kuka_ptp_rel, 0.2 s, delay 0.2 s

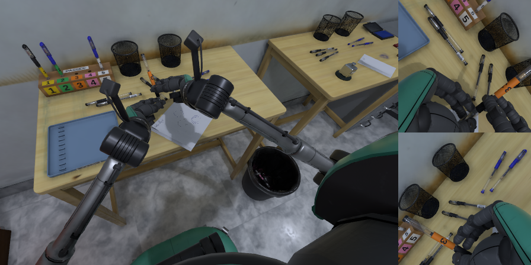R joints 23 40 -30 130 10 -69 133, 533 -105 877, 56 71 -43, 60 -70 -38, 9, tips 15 34 125, 24 57 126, 6 59 126, -10 41 62, -22 39 56. L joints 24 10 -48 114 -12 -65 137, 510 -97 843, 48 -82 -30, -66 -57 49, 5, tips 16 -37 124, 23 -57 125, 6 -56 125, -10 -41 58, -21 -39 53. Torso joints 193. Base. Head -24 46. Camera 151 -33 1227, 49 -28 -83, -40 -91 8

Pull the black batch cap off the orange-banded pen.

R: PTP_REL {A1 0.03, A2 -0.05, A3 0.00, A4 -0.07, A5 0.01, A6 0.01, A7 -0.04}
R: GRIP(22.0)
R: SET_index({index_x 0.0, index_y 1.0, index_z 0.0})
R: SET_ring({ring_x 0.1, ring_y 0.4, ring_z 1.7})
R: SET_little({little_x -0.6, little_y 0.3, little_z 1.7})
L: PTP_REL {A1 0.02, A2 -0.01, A3 0.02, A4 -0.06, A5 0.04, A6 0.03, A7 -0.01}
L: GRIP(0.0)
L: SET_ring({ring_x 0.2, ring_y -1.0, ring_z -1.4})
